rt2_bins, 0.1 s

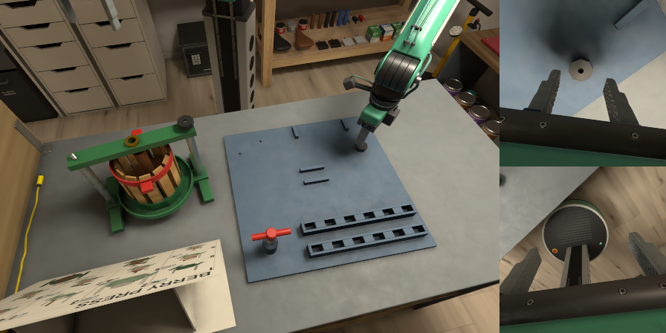R 402 -135 330, 0 0 -100, 0 -100 0, 110. L 328 568 73, -1 0 -100, -91 41 1, 54. Base. Camera 922 426 684, -53 -18 -83, -30 95 -2

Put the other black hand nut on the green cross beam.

0 128 128 128 128 128 128 0 128 128 125 128 128 124 129 128 128 128
